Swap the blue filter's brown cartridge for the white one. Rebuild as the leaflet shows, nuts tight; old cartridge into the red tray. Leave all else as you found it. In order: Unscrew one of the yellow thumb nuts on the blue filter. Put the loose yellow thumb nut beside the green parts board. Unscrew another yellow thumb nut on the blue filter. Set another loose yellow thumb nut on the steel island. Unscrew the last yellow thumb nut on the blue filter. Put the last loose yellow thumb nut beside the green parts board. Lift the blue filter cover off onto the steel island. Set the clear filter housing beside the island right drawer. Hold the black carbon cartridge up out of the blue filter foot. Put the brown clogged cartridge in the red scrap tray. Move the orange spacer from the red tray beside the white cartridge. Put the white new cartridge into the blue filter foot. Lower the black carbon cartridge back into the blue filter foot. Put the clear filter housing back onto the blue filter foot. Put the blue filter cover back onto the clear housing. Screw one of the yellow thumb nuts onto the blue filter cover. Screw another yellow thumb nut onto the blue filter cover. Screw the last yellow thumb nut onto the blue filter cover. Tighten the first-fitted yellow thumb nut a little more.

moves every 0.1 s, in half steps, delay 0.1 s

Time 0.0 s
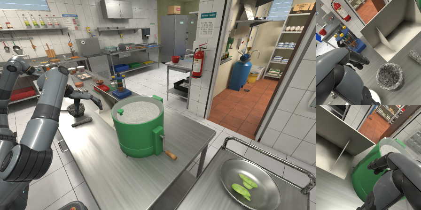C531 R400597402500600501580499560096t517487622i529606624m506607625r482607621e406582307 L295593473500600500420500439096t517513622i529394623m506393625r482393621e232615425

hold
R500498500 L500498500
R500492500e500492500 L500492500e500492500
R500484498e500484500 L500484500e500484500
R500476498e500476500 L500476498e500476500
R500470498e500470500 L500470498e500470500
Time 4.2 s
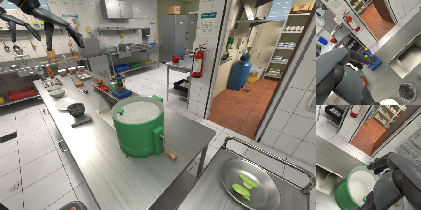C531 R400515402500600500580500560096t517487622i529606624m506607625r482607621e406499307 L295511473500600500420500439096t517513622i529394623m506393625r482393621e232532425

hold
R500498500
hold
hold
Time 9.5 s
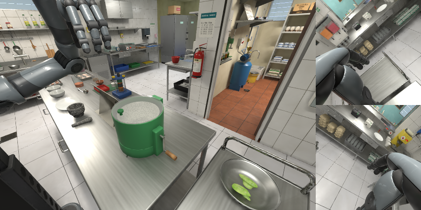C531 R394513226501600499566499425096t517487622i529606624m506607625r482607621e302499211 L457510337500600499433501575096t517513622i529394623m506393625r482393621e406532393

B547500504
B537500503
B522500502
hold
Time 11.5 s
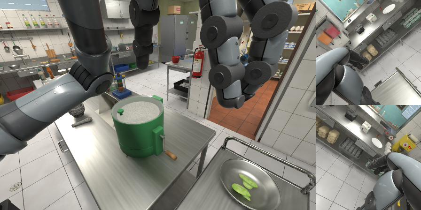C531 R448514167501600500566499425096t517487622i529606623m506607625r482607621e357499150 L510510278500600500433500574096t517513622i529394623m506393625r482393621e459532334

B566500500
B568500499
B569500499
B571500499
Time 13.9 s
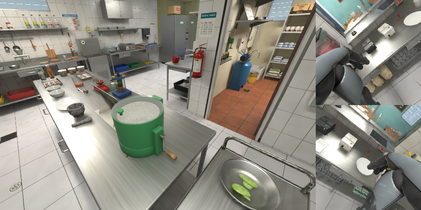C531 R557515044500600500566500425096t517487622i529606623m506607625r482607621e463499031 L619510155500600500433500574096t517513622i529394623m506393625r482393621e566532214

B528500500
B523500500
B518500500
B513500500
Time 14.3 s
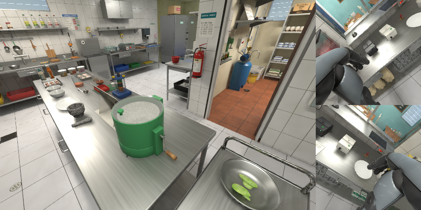C531 R565515035500600500566500425096t517487622i529606623m506607625r482607621e471499021 L628510145500600500433500574096t517513622i529394623m506393625r482393621e574532204

B509500500
hold
B502500502
B505500507
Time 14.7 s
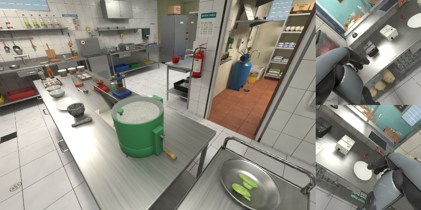C531 R568514032500600500566500425096t517487622i529606623m506607625r482607621e474499018 L630510142500600500433500574096t517513622i529394623m506393625r482393621e577532201

B510500515
B515500523
L507502496 B519500529
B524501534
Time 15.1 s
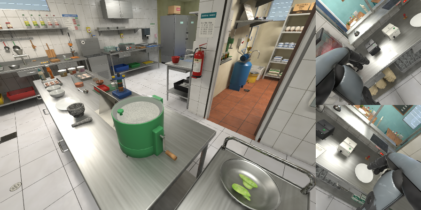C531 R573514033501600500569499428096t517487622i529606623m506607625r482607621e481499015 L631510146500600500430500572096t517513622i529394623m506393625r482393621e577532202

R504502501 L502502501 B528501540
B532501546
B535502550
B539502557
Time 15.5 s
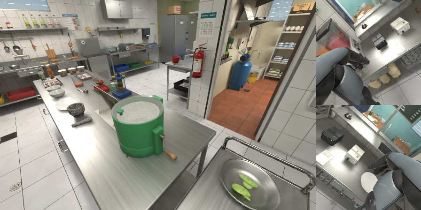C531 R595514037501600500578499438096t517487622i529606623m506607625r482607621e509499006 L637510157500600500421500562096t517513622i529394623m506393625r482393621e574532205

B542502561
R504500501 B546503564
L502500501 B548503569
B551503572
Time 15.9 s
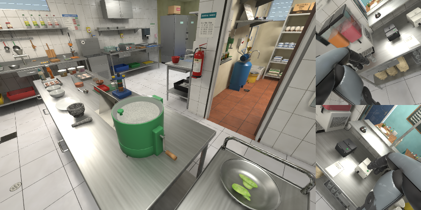C531 R619514045501600500587499451096t517487622i529606623m506607625r482607621e536499001 L641510170500600500412500548096t517513622i529394623m506393625r482393621e571532208

B553504575
B555504579
B556505580
B557505581
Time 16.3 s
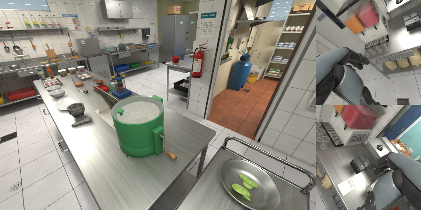C531 R650514064501600500596500473096t517487622i529606623m506607625r482607621e579499002 L642510191500600500404500526096t517513622i529394623m506393625r482393621e566532211

B559505583
R501500504 B559505582
B558505582
B558505583
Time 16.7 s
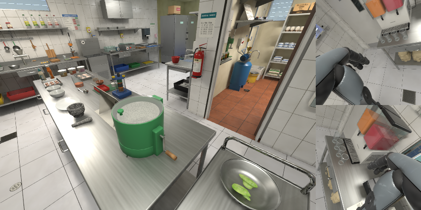C531 R679514092500600500600500498096t517487622i529606623m506607625r482607621e626499014 L639510213500600500400500501096t517513622i529394623m506393625r482393621e561532213

B558505582
B557505580
B556505578
B555505576
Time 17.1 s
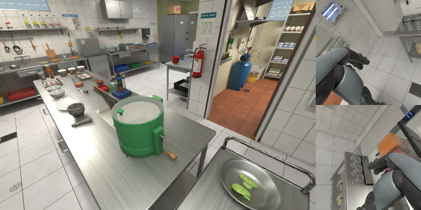C531 R701514131500600500597500526096t517487622i529606623m506607625r482607621e677499045 L629510236500600500404500473096t517513622i529394623m506393625r482393621e552532214

B552504572
B549504568
B547504566
L496500499 B544504563
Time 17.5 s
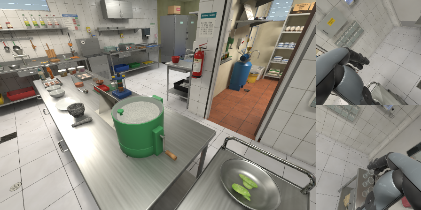C531 R710515162500600500589500545096t517487622i529606623m506607625r482607621e699499068 L619510250500600500411500454096t517513622i529394623m506393625r482393621e549532213

B541503557
B538503551
B534502545
R499500496 L500498498 B530502540
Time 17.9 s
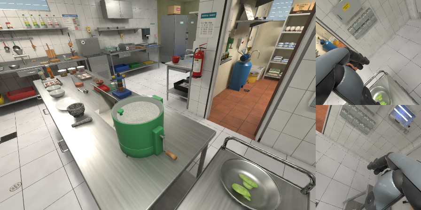C531 R712514191500600500580500561096t517487622i529606623m506607625r482607621e719499097 L606510261500600500421500438096t517513622i529394623m506393625r482393621e544532211

R499498494 L499498496 B526502533
B522501527
B517501520
B513501515
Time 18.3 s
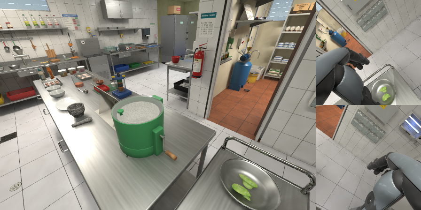C531 R711514211500600500571500570096t517487622i529606623m506607625r482607621e730499119 L597511267500600500429500429096t517513622i529394623m506393625r482393621e541532210

R501498494 L501498496 B509501511
B504501505
B506501501
L499498496 B518501502
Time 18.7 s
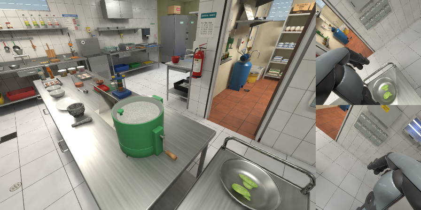C531 R711514215500600500570500572096t517487622i529606623m506607625r482607621e732499123 L596511269500600500431500427096t517513622i529394623m506393625r482393621e541532210

B534501500
B545500494
B548500490
B544499491
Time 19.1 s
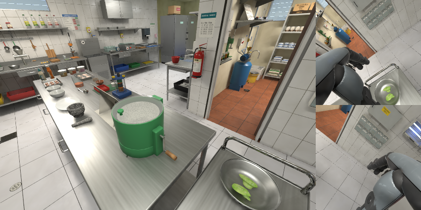C531 R716513224501600501568499573096t517487622i529606623m506607625r482607621e741499134 L599510275501600501433501426096t517513622i529394623m506393625r482393621e548532218

B533499491
B517499492
hold
hold
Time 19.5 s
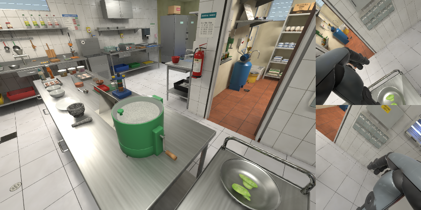C531 R732516238499600499569501572096t517487622i529606623m506607625r482607621e750499143 L616511291499600499432499427096t517513622i529394623m506393625r482393621e559532230

hold
hold
hold
hold
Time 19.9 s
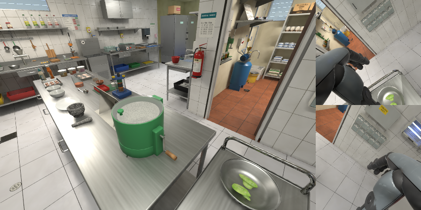C531 R727513232501600501569499572096t517487622i529606623m506607625r482607621e750499142 L612510286501600500431501427096t517513622i529394623m506393625r482393621e560532230

hold
hold
hold
R494496493 B500500500
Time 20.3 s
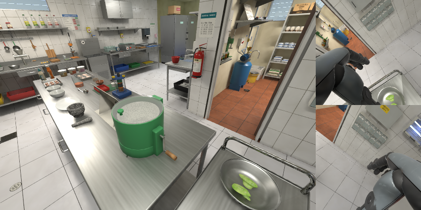C531 R730515236500600500569500572096t517487622i529606623m506607625r482607621e750499143 L614511289500600499431500427096t517513622i529394623m506393625r482393621e560532230

B502500500
B506500500
B512500499
B517500499
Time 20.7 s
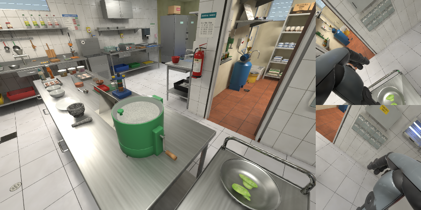C531 R730514236500600501569499572096t517487622i529606623m506607625r482607621e752499145 L614510289501600500432500427096t517513622i529394623m506393625r482393621e561532232

B522500499
B528500499
B533500499
B537500499
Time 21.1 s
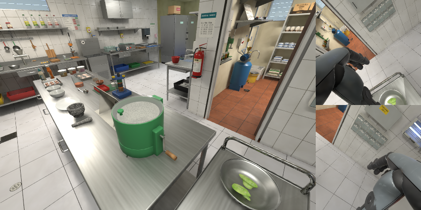C531 R737514243500600501569499572096t517487622i529606623m506607625r482607621e760499153 L621510296501600500432500427096t517513622i529394623m506393625r482393621e569532240

L505502505 B542500499
B547500499
B551500500
B554500500
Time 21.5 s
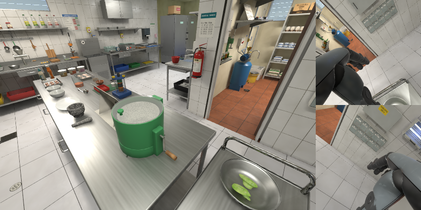C531 R750514257500600501569499572096t517487622i529606623m506607625r482607621e774499168 L635510310501600500431500427096t517513622i529394623m506393625r482393621e583532255

B558500500
R500502502 B561500499
B564500498
B567500500
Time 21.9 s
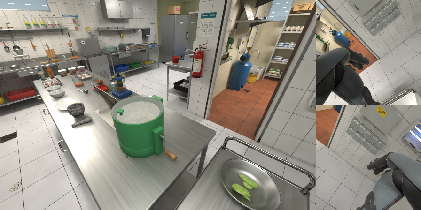C531 R765513270501600502569499572096t517487622i529606623m506607625r482607621e787499183 L649509323501600501431501427096t517513622i529394623m506393625r482393621e597531269

B569500501
B570500501
B572500500
B572500500
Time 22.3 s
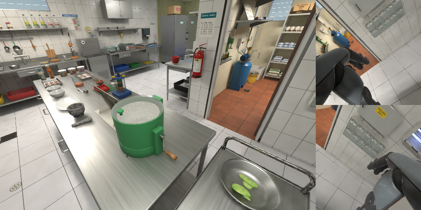C531 R790515299500600500569500572096t517487622i529606623m506607625r482607621e814500211 L674511352500600499432500427096t517513622i529394623m506393625r482393621e624531298

B571500500
B572500500
B572500500
B571500501
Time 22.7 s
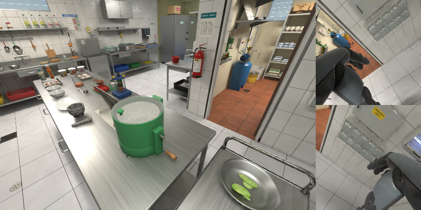C531 R813515323500600500569500572096t517487622i529606623m506607625r482607621e835499232 L697511376500600499431499427096t517513622i529394623m506393625r482393621e645532319

B570500501
B569500498
B566500498
B564500500
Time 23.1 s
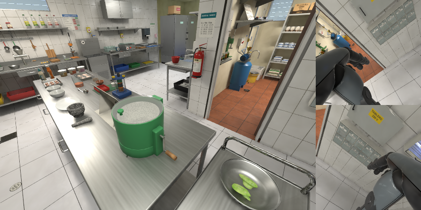C531 R835515345499600500569500572096t517487622i529606623m506607625r482607621e856498252 L719511398500600499431499427096t517513622i529394623m506393625r482393621e664533340

B560500501
B556500501
B553500501
B550500501
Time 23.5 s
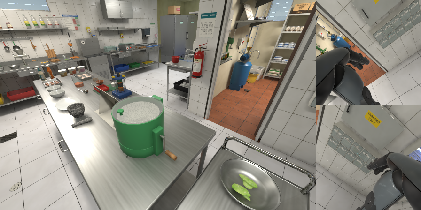C531 R848514360500600501569499572096t517487622i529606623m506607625r482607621e869498266 L732510413501600500432500427096t517513622i529394623m506393625r482393621e677533354

B546500501
B541500500
B536500500
B532500500
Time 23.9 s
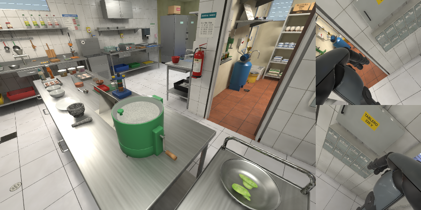C531 R861514374500600501569499572096t517487622i529606623m506607625r482607621e884499282 L746510426501600500432500427096t517513622i529394623m506393625r482393621e692532369

B527500500
B522500500
B516500500
B510500500
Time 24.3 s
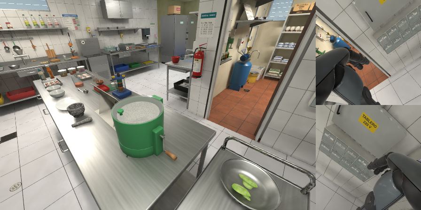C531 R873515386500600500569500572096t517487622i529606623m506607625r482607621e893499293 L757511439500600499432499427096t517513622i529394623m506393625r482393621e702532380

hold
B502500503
B505500508
B511500515
